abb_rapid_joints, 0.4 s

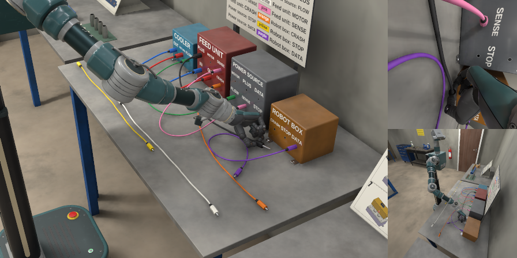R joints 39 48 -67 60 -2 -30 26, 627 -467 4, 22 -71 -67, 93 36 -8, 5, tips 18 32 107, 18 60 109, 7 44 68, -10 40 61, -21 39 55. Torso joints 807. Base. Camera -196 -1547 989, 39 72 -57, 88 -48 0
MoveAbsJ [39.0,47.9,-66.9,59.6,-2.2,-30.3,26.0], vmax, fine, tool0;
g_MoveTo 4.9;
Set_thumb [17.9,31.9,107.0];
Set_index [18.3,59.8,109.0];
Set_middle [6.6,43.8,68.0];
Set_ring [-9.8,40.2,60.7];
Set_little [-20.8,39.1,54.9];
Set_torso [807.3];
Set_base [0.0,0.0,0.0];

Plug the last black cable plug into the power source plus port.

MoveAbsJ [40.1,50.7,-67.3,64.5,1.1,-32.8,23.7], vmax, fine, tool0;
g_MoveTo 0.0;
Set_thumb [20.3,56.1,91.8];
Set_index [23.5,35.9,91.0];
Set_middle [6.6,43.9,63.8];
Set_ring [-9.7,41.2,57.1];
Set_little [-20.9,40.1,52.6];
Set_base [0.1,0.0,0.0];
